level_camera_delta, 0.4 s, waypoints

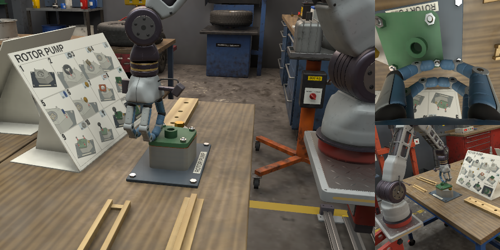R -92 328 807, -1 100 0, -30 0 -96, 9, tips 18 -12 131, 18 12 130, -18 6 127, -18 -6 128. Base. Camera 405, 0 34 94, 100 -1 0

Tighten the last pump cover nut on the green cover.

R501501500500509500501t500500499i500501500m500501500r500499500 B500500500
